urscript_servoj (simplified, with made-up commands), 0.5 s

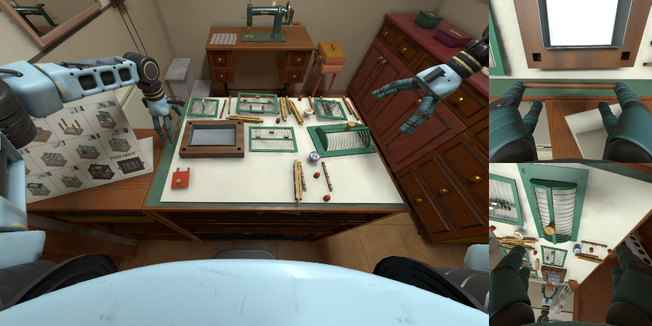R joints 99 61 -91 52 -64 101 -17, 522 -439 209, 0 45 -89, -98 -19 -9, 112, tips 19 -72 128, 19 72 128, -19 72 128, -19 -72 128. L joints 104 37 -123 68 109 -73 24, 582 289 82, 0 2 -100, -100 0 0, 112, tips 19 69 129, 19 -71 128, -19 -53 134, -19 53 135. Torso joints 713. Base. Head 0 57. Camera 124 0 539, 54 0 -84, 1 -100 0
right: servoj([1.7274, 1.0625, -1.5897, 0.9027, -1.1127, 1.7690, -0.2969])
right: rq_move(0)
right: set_thumb([0.019, -0.072, 0.128])
right: set_index([0.019, 0.072, 0.128])
right: set_middle([-0.019, 0.072, 0.128])
right: set_ring([-0.019, -0.072, 0.128])
left: servoj([1.8206, 0.6457, -2.1425, 1.1807, 1.9095, -1.2753, 0.4243])
left: rq_move(0)
left: set_thumb([0.019, 0.069, 0.129])
left: set_index([0.019, -0.071, 0.128])
left: set_middle([-0.019, -0.053, 0.134])
left: set_ring([-0.019, 0.053, 0.135])
set_torso([0.713])
set_base([0.000, 0.000, 0.0000])
set_head([0.0067, 1.0004])

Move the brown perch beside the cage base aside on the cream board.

left: servoj([1.9270, 0.6769, -2.1762, 1.5855, 1.7969, -1.2583, 0.7871])
left: rq_move(6)
left: set_thumb([0.019, 0.058, 0.133])
left: set_index([0.019, -0.054, 0.134])
left: set_ring([-0.019, 0.053, 0.134])
set_base([0.000, 0.000, -0.0002])
